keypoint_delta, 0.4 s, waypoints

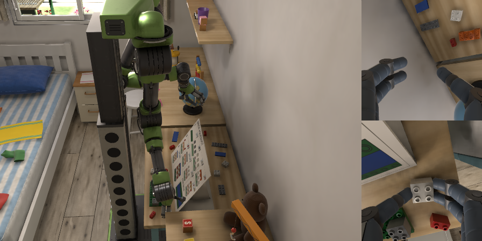R -35 1283 962, 1 100 0, -17 0 -98, 25, tips 0 -20 144, 12 22 146, -12 22 146. L 122 1029 1520, 61 79 -5, -66 55 52, 44, tips 0 31 146, 12 -29 146, -12 -30 146. Base. Camera 1305, 1 61 80, 100 -2 0

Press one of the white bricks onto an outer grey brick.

R500492500497500485503500515t500524489i500478492m500478492 L501499500495504503501500498t500501499i500500500m500501500 B500500500
